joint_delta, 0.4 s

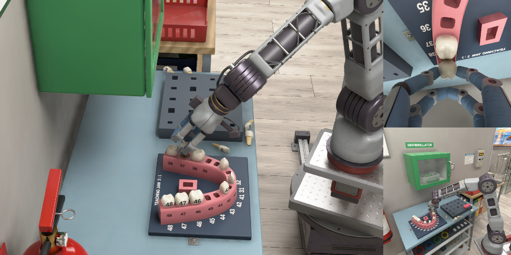R joints 29 13 105 -40 44 -12, 772 -380 104, 11 -57 -81, 99 15 4, 21, tips 18 -17 146, 18 20 147, -18 5 141, -18 -5 141. Torso joints 166. Base. Camera 1925 143 1100, -73 -32 -60, -41 91 3

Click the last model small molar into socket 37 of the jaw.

R500512520475476532485t500534480i500450467m500468477r500532477 B500500500
